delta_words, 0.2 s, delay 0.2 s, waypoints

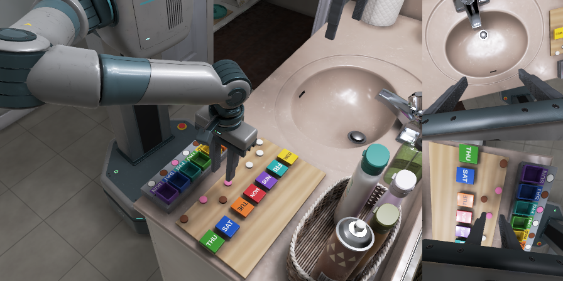R 25 658 501, -1 100 0, -78 -1 63, 32. L 355 483 859, 0 100 0, -70 0 -71, 128. Camera 726, 0 74 67, 100 0 0

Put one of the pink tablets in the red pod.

R right 14 down 17 away 4 ccw 1 tipright 1 L left 1 tipaway 0
